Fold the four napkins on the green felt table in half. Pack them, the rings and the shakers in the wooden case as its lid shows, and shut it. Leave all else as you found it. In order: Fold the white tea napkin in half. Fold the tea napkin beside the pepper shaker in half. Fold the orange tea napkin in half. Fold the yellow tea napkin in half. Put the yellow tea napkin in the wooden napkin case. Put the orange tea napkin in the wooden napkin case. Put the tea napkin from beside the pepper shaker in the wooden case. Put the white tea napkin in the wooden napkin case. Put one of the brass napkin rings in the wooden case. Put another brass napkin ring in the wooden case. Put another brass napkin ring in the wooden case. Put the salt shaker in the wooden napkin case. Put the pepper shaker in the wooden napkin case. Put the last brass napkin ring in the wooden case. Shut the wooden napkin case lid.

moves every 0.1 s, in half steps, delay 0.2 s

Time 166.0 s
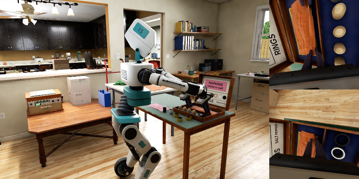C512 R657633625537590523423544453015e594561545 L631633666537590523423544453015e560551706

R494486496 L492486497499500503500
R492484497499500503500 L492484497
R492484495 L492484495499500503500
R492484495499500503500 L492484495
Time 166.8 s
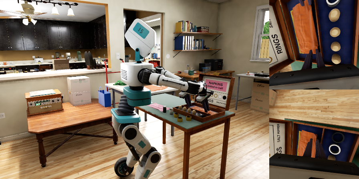C512 R654628623535591522422541452015e594558543 L628628665535591522422541452015e560548707

R477452513495500508500 L480454510495500508500
R477454513495500508500 L479454508495500508500
R473456515494500511500 L474456510495500510500
R452462519494500511500e511474522 L453462518494500513500
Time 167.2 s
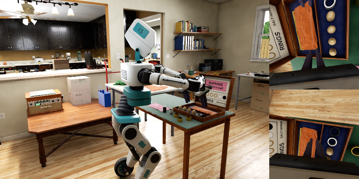C512 R649618625529594518420534451015e596554546 L624618666530594518420534451015e558542712

R428470526492500512500 L430470525492500514500
R419472529491500514500 L417474530492500514500
R417472530492500514500 L415474531491500514500
R417474528492500514500 L417474530491500514500
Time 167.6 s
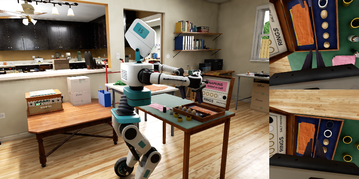C512 R639610629521597513417525449015e598549550 L614610670522597513417525450015e554538721

R417474528491500514500 L417474528493500516500
R417474530491500514500 L415474529493498516500
R417474530493500516500e508482542 L417474528491498516500
R417472530493500516500 L417474530491500516500
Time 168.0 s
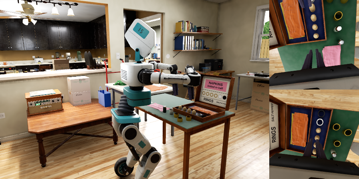C512 R620603636512599507416513448015e600546558 L596604676512599507415514449015e546536734

R422474526492500514500 L423474528492500514500
R453484516495500508500 L451484517497500510500
R485494506 L482496505500500504500
hold
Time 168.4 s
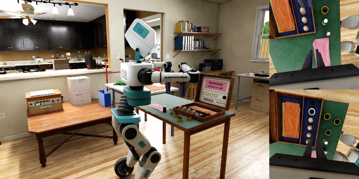C512 R602598642501600501415502448015e601543567 L578598683502600500415502448015e535534745

hold
B500500501
B500500509
B500500525
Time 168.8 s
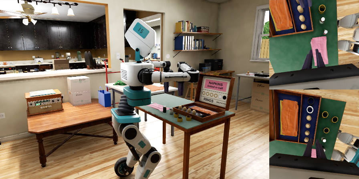C512 R600597643500600500415500448015e602543569 L575597683500600500415500448015e534534746

L499500503 B500500542
R499500503 B500500555
R499500503 B500500562
B500500564
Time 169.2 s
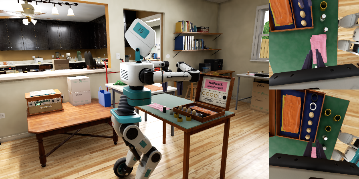C512 R599597650500600500419500442015e605543576 L571597689500600500419500442015e526534749

B500500560
B500500550
B500500537
B500500520
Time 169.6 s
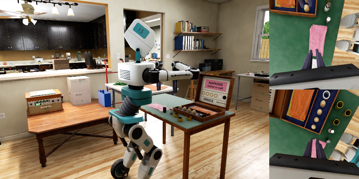C512 R592597670500600500431500428015e613543599 L558597703500600500431500427015e502534753

R501500497
L502500499
hold
hold
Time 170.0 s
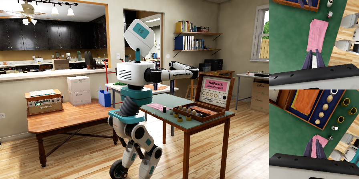C512 R589597677500600500436500423015e614543608 L552597707500600500437500423015e492534753

hold
R475518490500510500508 L486516501500510500508
R450534483500518500500 L474534504500518500500
R439540481500522500500 L467540504500522500500
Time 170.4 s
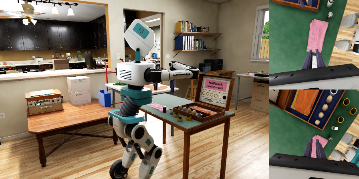C512 R588597677500600500435500424015e614543607 L552597707500600500436500423015e493534753

R440540483500522500500 L467540504500522500500
R441540480500522500500 L470540505500522500500
R441540480500522500500 L470540505500522500500
R439540481500522500500 L467538504500522500500
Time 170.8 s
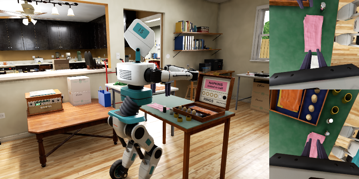C512 R575606672500600500424500435023e614547608 L545606708500600500424500435023e488539755

R443544481498522501500 L469542503498520501500
R457558484 L473558498501512502500
R473574487501504502500 L477574492501504502500
R480580488e492540497 L480580488
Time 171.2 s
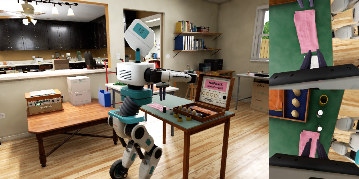C512 R563616668501600500414500448023e612553612 L538616709500600500415500448023e481544757

R483574489e491534499 L483574489
R489546494 L489546494
hold
hold
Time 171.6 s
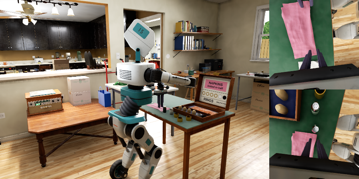C512 R559632666500600500414500449023e611562611 L534632706499600500414499448023e480552757

hold
R500500500
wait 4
R500518500 L500518500
R500534500 L500534500
R500528500 L500528500
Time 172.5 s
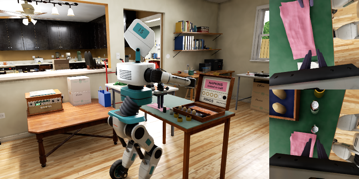C512 R558633666500600500414500449023e610563611 L534633706500600500414500448023e480553757

R500514500 L500514500
R500508500 L500508500
R500508500 L500508500
R498508501 L500508500
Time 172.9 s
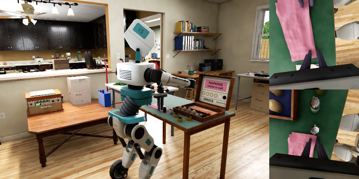C512 R558638666500600500414500449023e610566611 L534638707500600500414500448023e480556756

R498508501 L500506500
L500504500
hold
hold
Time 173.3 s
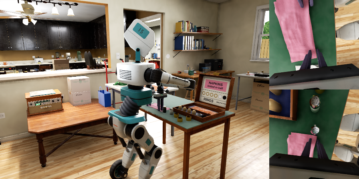C512 R558639666500600500414500449023e610566611 L534639706500600500414500448023e480556756

R501506502500500500497 L503504501500500500497
R503506503 Le503494501
R505506502499500503496 L503504503
R506506504 L505504502498500501497
R505506502501500502497 L505504502
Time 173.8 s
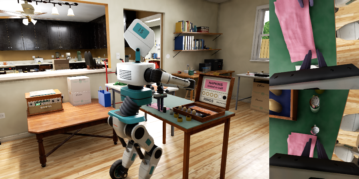C512 R559639666501600500414501449023e609566611 L534639707500600500414500448020e480556756

R506506504 L503504503500500500497
R506506504500500500497 L506504504
R508506503 L505504502500500500497
R505506502500500500497
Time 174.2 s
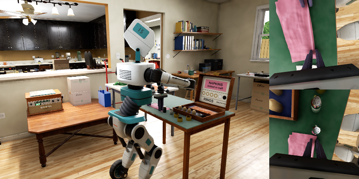C512 R559639666500600500414500449016e610566610 L535639707500600500414500448014e481555756

L501504504500500500497
R503506501500500500497
L501504502500500500497
hold
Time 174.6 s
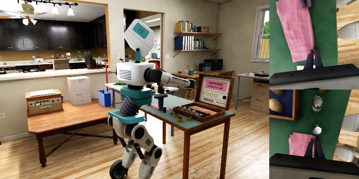C512 R560639667500600500414500449010e610566611 L536639707500600500414500448007e481555756

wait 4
R503506501500500500497 L501504502500500500497
hold
hold
L501504502500500500504
hold
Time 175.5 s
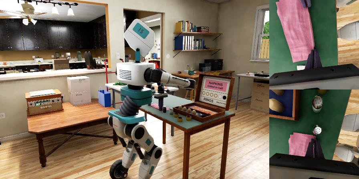C512 R560639667500600500414500448007e610566611 L536639707500600500414500448002e481555756

hold
R503502501500500500497 L501496504
R505494502 L504488505
R503490501 L504482505
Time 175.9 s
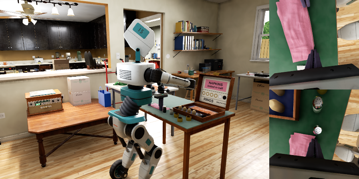C512 R561639667501600500414501449002e610566611 L536639707500600500414500448002e481555756

R503484501 L504478505501500502500
R504480500 L504478505
R507478502500500500504 L507478506
R513468506501500497500 L514468508503500497500
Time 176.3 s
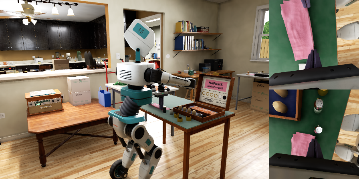C512 R561635668500600501414500448002e610564611 L537635708500600500414500448002e481554757

R521456511502500493500 L520458512504500494500
R524452512503500492500 L521452515504500494500
R522452513503500492500 L521452515504500494500
R522452513503500492500 L523452515505500492500
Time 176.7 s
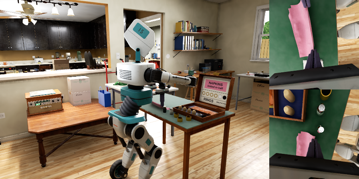C512 R564627669503600502414504448002e611560611 L540627710503600501414503449002e481550757

R524452512503500492500 L523452515505500492500
R524452512505500490500 L523452515505500492500
R524452512505500490500 L523450515505500492500
R524450512505500492500e503462501 L521452515506500493500
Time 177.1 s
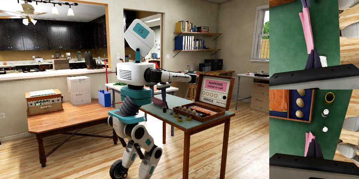C512 R569617672509599506415510449002e612554611 L545617713509599505415510449002e481545757

R525450514505500492500 L523452515507500491500e502472499
R524452512505502490500 L523450515507500491500e503470497
R522452513505502490500 L523450515505500492500e501472497
R525452514505500490500 L523452515505500492500
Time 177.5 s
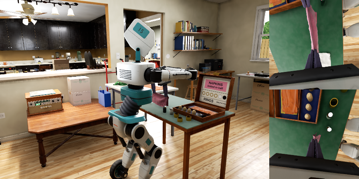C512 R574605675515598510416518449002e613546611 L550605716516598509416518450002e481540757

R525448514505500490500 L524450517507498491500
R524452512503500492500 L523452515507500491500
R522454513503500492500e497462499 L522454513505500492500
R516470507e499468496 L514472508
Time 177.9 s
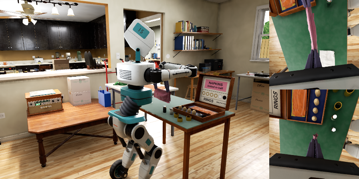C512 R580593679523596514417527450002e613538612 L556593720523596514417527450002e481534757

R505490502501500497500 L504490505
hold
hold
hold
